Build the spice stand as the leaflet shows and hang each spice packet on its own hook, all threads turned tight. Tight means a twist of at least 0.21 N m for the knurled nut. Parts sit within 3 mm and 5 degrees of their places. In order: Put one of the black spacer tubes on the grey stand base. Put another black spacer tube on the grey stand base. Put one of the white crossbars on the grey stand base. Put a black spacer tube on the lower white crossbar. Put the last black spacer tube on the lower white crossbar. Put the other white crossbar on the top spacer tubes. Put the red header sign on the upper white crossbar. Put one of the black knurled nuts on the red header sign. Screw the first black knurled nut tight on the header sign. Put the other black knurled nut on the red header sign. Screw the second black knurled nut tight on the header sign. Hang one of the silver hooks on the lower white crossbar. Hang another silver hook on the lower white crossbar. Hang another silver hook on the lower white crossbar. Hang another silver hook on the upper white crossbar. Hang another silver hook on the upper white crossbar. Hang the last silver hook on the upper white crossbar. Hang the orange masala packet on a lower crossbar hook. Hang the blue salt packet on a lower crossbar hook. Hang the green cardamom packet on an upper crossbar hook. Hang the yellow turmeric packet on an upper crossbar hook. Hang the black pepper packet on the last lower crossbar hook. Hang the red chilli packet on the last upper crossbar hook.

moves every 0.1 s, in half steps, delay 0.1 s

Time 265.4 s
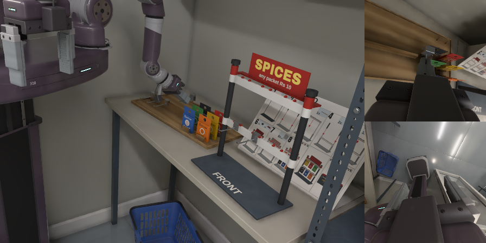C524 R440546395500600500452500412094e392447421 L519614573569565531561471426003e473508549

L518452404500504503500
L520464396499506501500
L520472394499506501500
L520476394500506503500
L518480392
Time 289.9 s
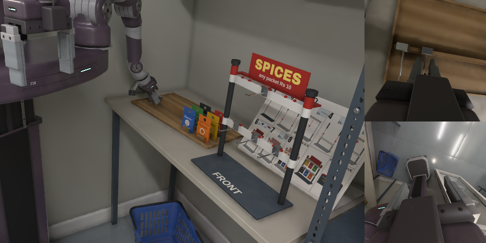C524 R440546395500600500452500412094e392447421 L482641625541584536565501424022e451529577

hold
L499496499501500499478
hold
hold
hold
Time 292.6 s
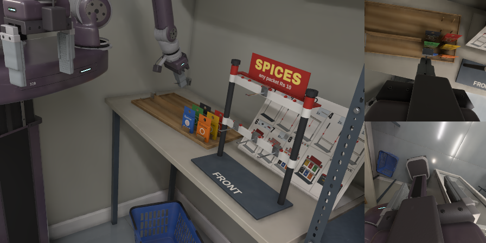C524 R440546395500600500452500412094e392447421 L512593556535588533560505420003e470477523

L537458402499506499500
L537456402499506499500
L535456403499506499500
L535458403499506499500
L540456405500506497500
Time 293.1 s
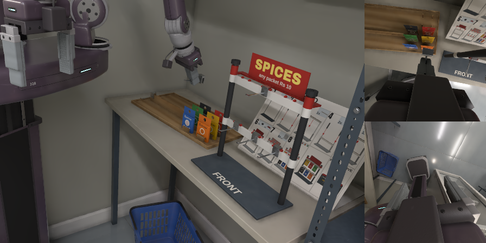C524 R440546395500600500452500412094e392447421 L522582529537587531557505418003e475467508

L544454406499506496500
L548456407499506496500
L554456410499506496500
L562456418497506494500
L568456427
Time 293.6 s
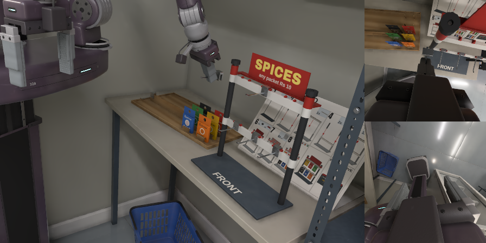C524 R440546395500600500452500412094e392447421 L537569503542586528553502415003e476461495

L557466444497504497500
L543476461
L524486481
L506492494500502497500
hold
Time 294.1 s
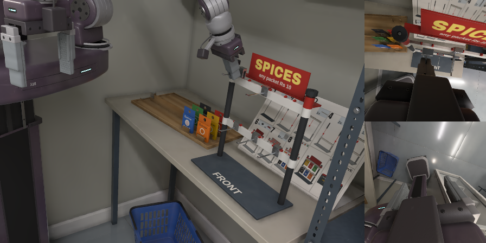C524 R440546395500600500452500412094e392447421 L547563494544586527551500414003e478462492

L496498501
L500500503
L514504514501498499500
L524508524501498496500
L522512521501500496500
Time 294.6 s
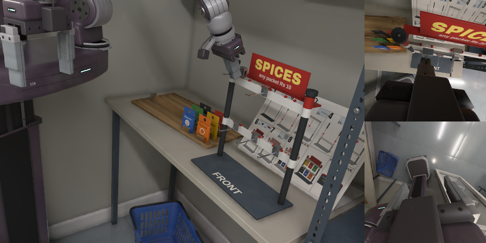C524 R440546395500600500452500412094e392447421 L549564496545585527551500414003e480464493

L510512513
L503510506501500499500
L501506501
L500508500
L497512500
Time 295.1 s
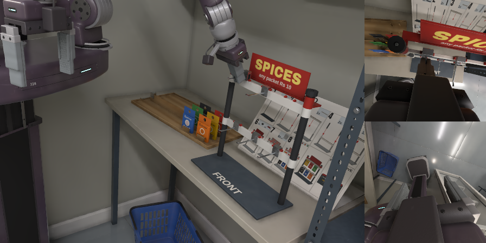C524 R440546395500600500452500412094e392447421 L552567498546584528552500414003e483466493

L497520500
L497522500
L497514500
hold
hold
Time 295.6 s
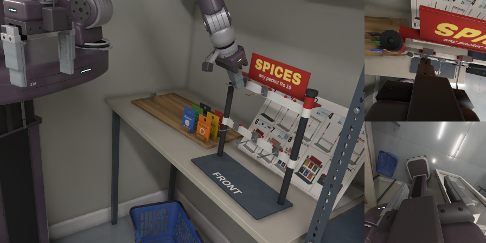C524 R441546395500600500452500412094e392447421 L552572498546584528551500414003e485468492

hold
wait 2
L496496501
L494496503
hold
hold
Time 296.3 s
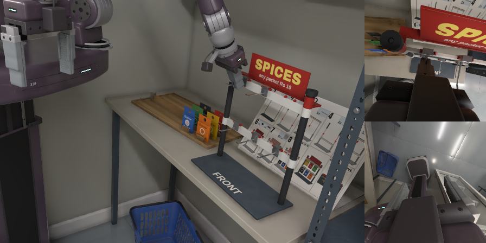C524 R440546395500600500452500412094e392447421 L552572498546584528551500414003e485468492

L496498501500500500519
hold
hold
L497498500
hold
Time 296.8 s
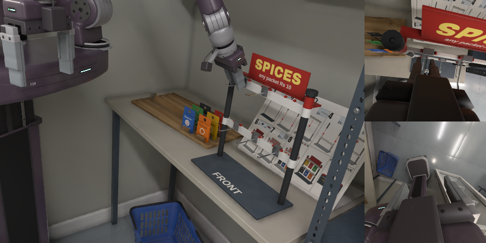C524 R440546395500600500452500412094e392447421 L551572498546584528551500414022e485468492

hold
hold
L484480493
L472462486
L469458489501500499500
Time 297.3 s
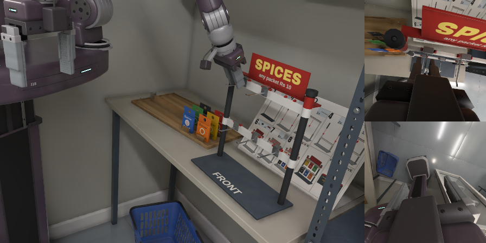C524 R441546395500600500452500412094e392447421 L549568497547584528551500414022e481465492

L469468500503498497500
L465484522503496497500
L460502547504496499500
L454518573504496499500
L449530587506494500500
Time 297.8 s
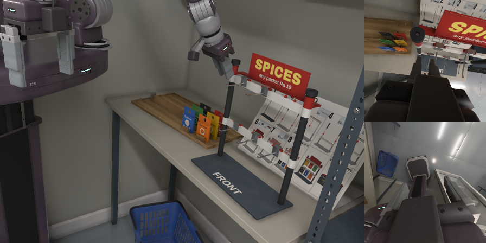C524 R440546395500600500452500412094e392447421 L539566505548582531553501415022e475461496

L448536591504494501500
L448540591503494503500
L450542591503494503500
L450544591501494504500
L450544591
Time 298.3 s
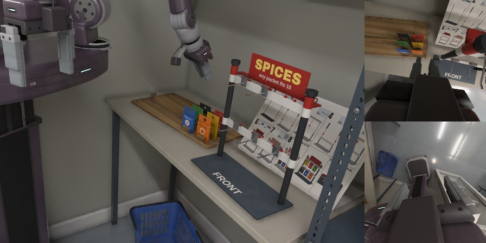C524 R440546395500600500452500412094e392447421 L526578530544583536558505418022e476466508

L452544590500496503500
Re500498500 L452544590500496503500e492534562
L452544590500498503500
L452544590500498503500
L450546588
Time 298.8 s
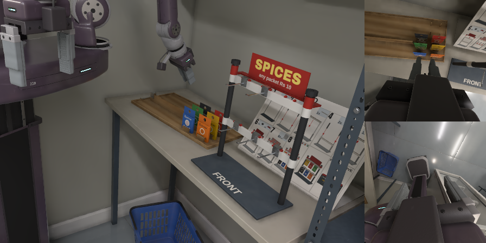C524 R440546395500600500452500412094e392447421 L513590555541584536559506419022e474475526

L450544588499498501500
L450544588497496500500
L450544588497496500500
L450542588499496499500
L449544587499496499500
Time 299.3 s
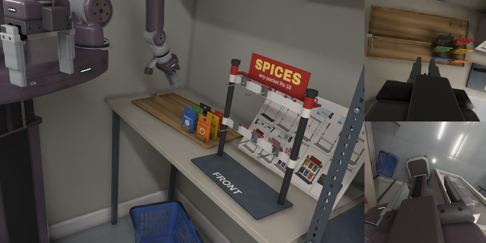C524 R440546395500600500452500412094e392447421 L500603579540585534561504421022e468486547

L449544587499498499500
L448544588500498497500
L447542586500496497500
L448542588500496497500
L448542588500498497500
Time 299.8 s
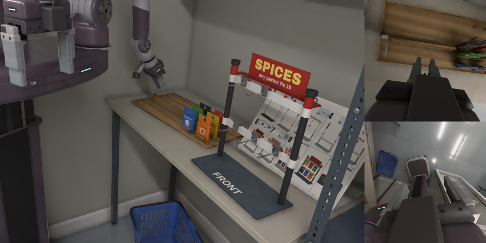C524 R440546395500600500452500412094e392447421 L486615602541585533562500422022e456499566

L446544587501498496500
L445544586
L445544586503496497500
L447542583
L457534567
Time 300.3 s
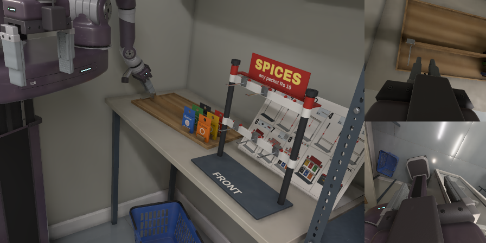C524 R440546395500600500452500412094e392447421 L472628624543584534564498423022e443515579

L468524550504498501500
L483510529
L494500509503498500500
hold
hold
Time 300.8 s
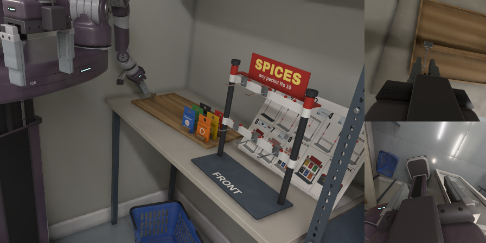C524 R440546395500600500452500412094e392447421 L467631631542584535565500424022e440520582

hold
hold
L504498499
L506498497
hold
hold
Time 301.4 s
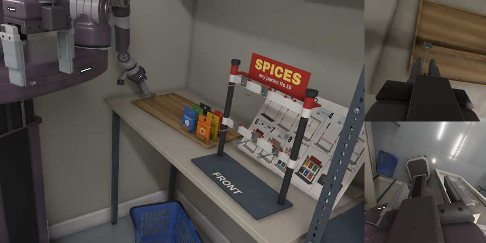C524 R440546395500600500452500412094e392447421 L468631631542584536565500424022e440520582

hold
L506510503
L511522508501500501500
L517532511
L520534514
L516530513
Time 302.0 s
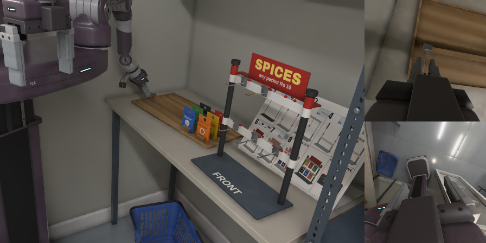C524 R440546395500600500452500412094e392447421 L471637633542584536565501424022e443528582

L511522508
L506512503
hold
hold
L500496500500500500478
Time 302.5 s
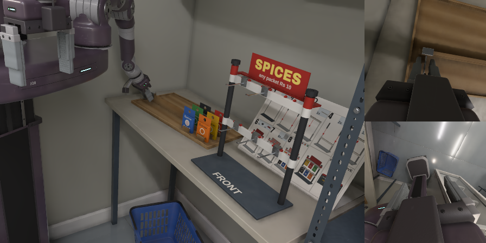C524 R440546395500600500452500412094e392447421 L473641635541584536565501424022e444532583

hold
L500498497
hold
hold
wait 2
L500476497
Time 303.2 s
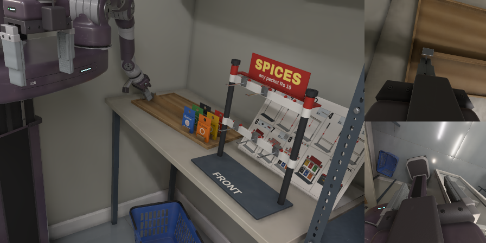C524 R440546395500600500452500412094e392447421 L473641635542584536565501424003e444532583

L500452497
L503436494
L505432486499498501500
L516430463499498504500
L527432440499498504500
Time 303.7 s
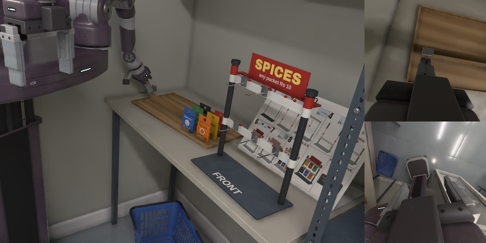C524 R440546395500600500452500412094e392447421 L474627633540584536565501424003e446515580

L534438422497496503500
L538444412497498503500
L541450406496500504500
L541454406
L540458405497502503500
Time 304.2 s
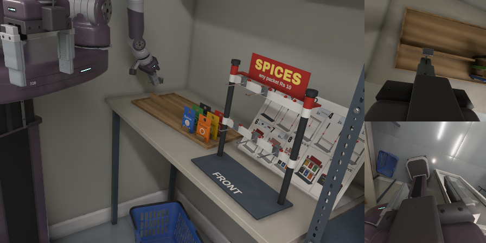C524 R440546395500600500452500412094e392447421 L483612612537586535567502426003e455497567

L540460405497502503500
L542458405497504503500
L542458405497504503500
L542458405496504501500
L544458406496504501500
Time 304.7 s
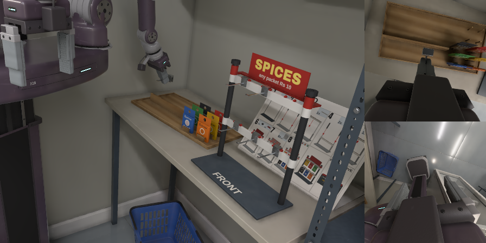C524 R440546395500600500452500412094e392447421 L495601587535588533566503424003e463484548

L543456407499504501500
L543456407499504501500
L543456407499506501500
L544456409500506500500
L545454410500506500500
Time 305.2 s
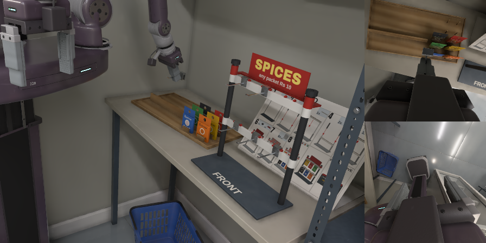C524 R440546395500600500452500412094e392447421 L506590562535588531563503422003e468473529

L545454407499506499500
L545456407500506497500
L545454407500506497500
L547456409500506497500
L547456406500506497500
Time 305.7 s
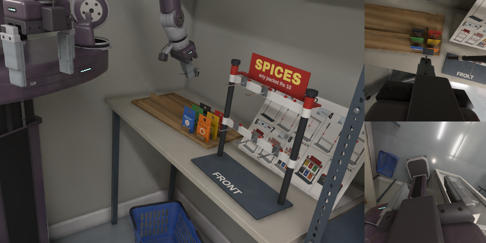C524 R440546395500600500452500412094e392447421 L520577535538587530559503419003e471463513

L547458406501506496500
L548460407501506496500
L550464409499506496500
L551466407499506496500
L552470406499506496500
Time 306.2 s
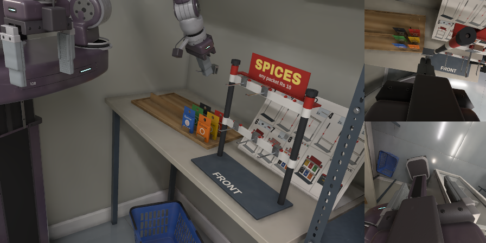C524 R440546395500600500452500412094e392447421 L531568513542586529555501417003e473459499

L555472406499504496500
L557476407499504496500
L558480409
L561484409
L561488409500502497500
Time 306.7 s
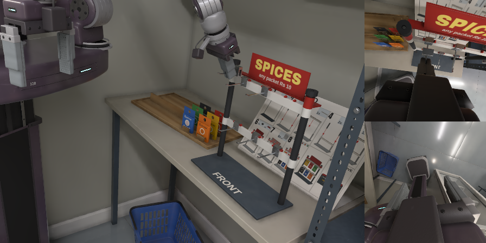C524 R440546395500600500452500412094e392447421 L547562488545585528553500415003e478463488

L562494410
L564498411499502499500
L564504414497502500500
L562508418497502500500
L550510434499502501500
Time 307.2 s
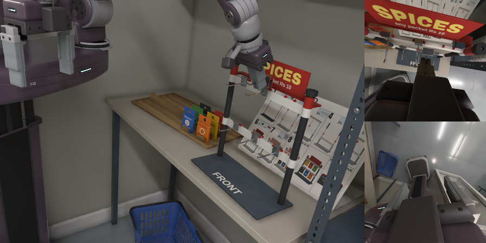C524 R440546395500600500452500412094e392447421 L564562464544585527552500415003e488477475

L535506453
L518502476
hold
hold
hold
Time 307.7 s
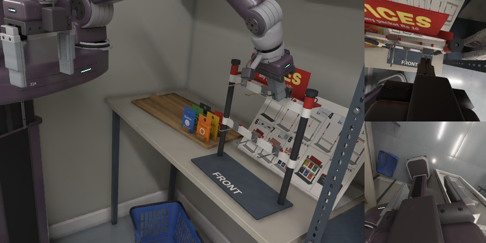C524 R440546395500600500452500412094e392447421 L570563455544586526551500414003e491483472

hold
hold
L497500503
hold
hold
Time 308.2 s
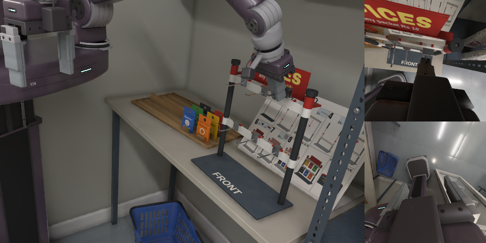C524 R440546395500600500452500412094e392447421 L570564456544586526552500414003e491483472

hold
L513500513501500499500
L527502521504500496500
L524508518
L511512508
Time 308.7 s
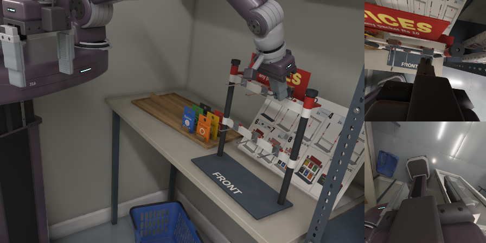C524 R440546395500600500452500412094e392447421 L574564458546584528552501414003e494486472

L503510506
L501508504
L499510501
L497514500
L497518500
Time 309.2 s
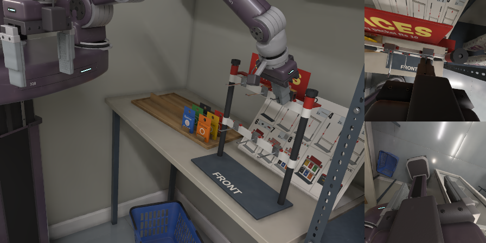C524 R440546395500600500452500412094e392447421 L575568459546584528552500414003e495488472

L497522500
L497514500
hold
L496498501499502499500
hold
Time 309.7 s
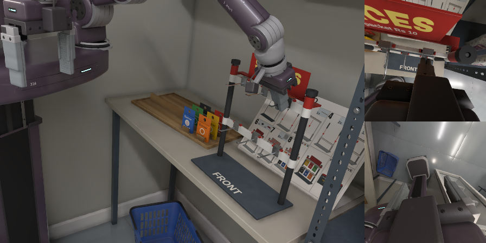C524 R440546395500600500452500412094e392447421 L575572459546584528551500414003e496489472

hold
L497496500500498500519
hold
hold
hold
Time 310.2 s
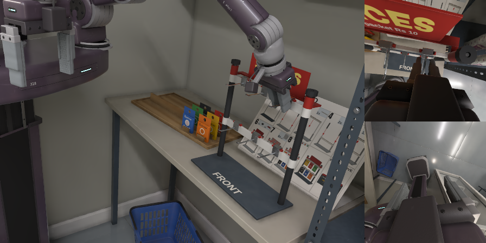C524 R440546395500600500452500412094e392447421 L575572459546584528552500414022e496489472

hold
hold
L486480495
L473462488
L463454486503500500500
L457462492503498500500
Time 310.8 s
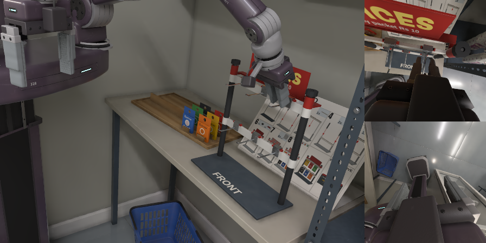C524 R440546395500600500452500412094e392447421 L571566457547584528551500414022e492484471

L448478502504496499500
L437496514504496496500
L424516529504498493500
L416530544504498493540
L419542555503496494540
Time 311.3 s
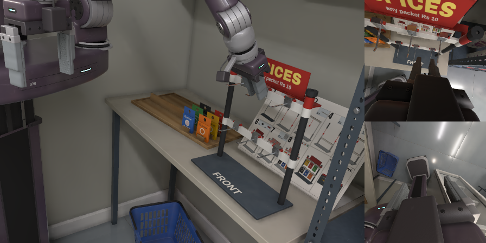C524 R440546395500600500452500412094e392447421 L553567462550581532553501415025e482473472

L427552566501496496540
L443558576504496499522
L454560581506494500500
L464562585504494501500
L470560585504494501500
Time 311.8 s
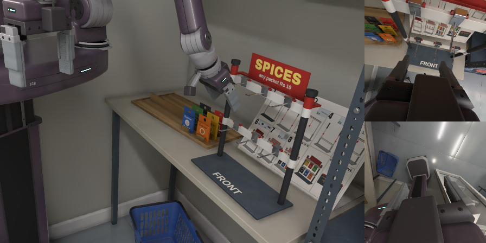C524 R440546395500600500452500412094e392447421 L539583482550579536557502418079e484475476

L472560590504494501500
L473558591506494500500
L476558591504494499500
L479558588503496497500e544552540
L481556588503496494500e547558549
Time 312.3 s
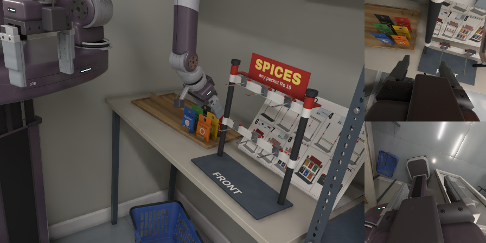C524 R440546395500600500452500412094e392447421 L532600506547577542561506421079e495487485

L483556589503496491500
L484558591503496489500
L489558589503498489500
L490560588501498490500
L491556584501498490500
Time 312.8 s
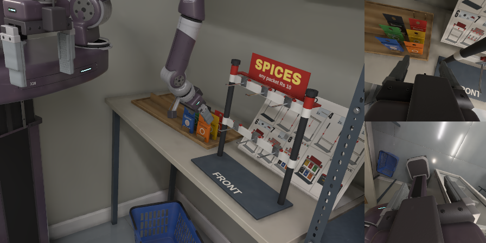C524 R440546395500600500452500412094e392447421 L529616530552573545564502423079e505506504

L494544569
L495532551
L496516527
hold
hold
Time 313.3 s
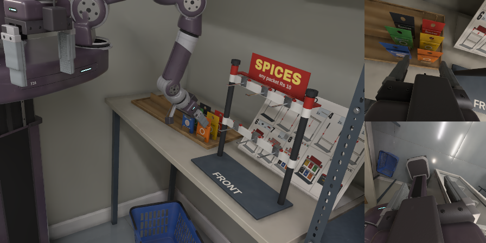C524 R440546395500600500452500412094e392447421 L528624542554571545564501423079e506515516

hold
L500496500499498499500
hold
L504502501
L514512503
